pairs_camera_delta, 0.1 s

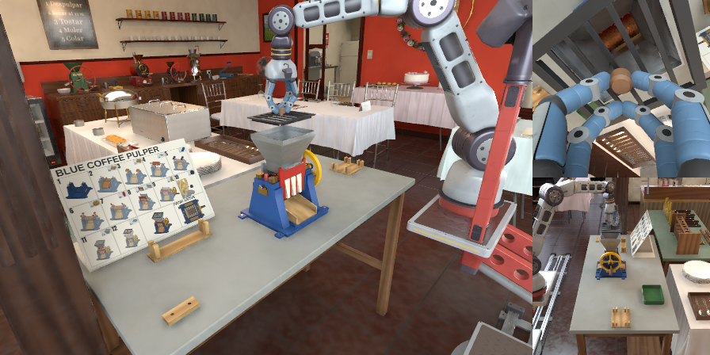R 44 -225 1000, 0 87 50, -97 12 -22, 17, tips 18 -17 146, 18 17 146, -18 5 146, -18 -4 147. Base. Camera 550, -3 -92 -38

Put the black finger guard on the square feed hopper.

position x=+1 y=+5 z=+1 rotation rx=+0.0 ry=-0.5 rz=-0.2 grip=-15 thumb thumb_x=+0 thumb_y=+21 thumb_z=-10 index index_x=+0 index_y=-31 index_z=-16 middle middle_x=+0 middle_y=-32 middle_z=-20 ring ring_x=+0 ring_y=+32 ring_z=-22 | base forward=+0 left=+0 turn_left=+0.0
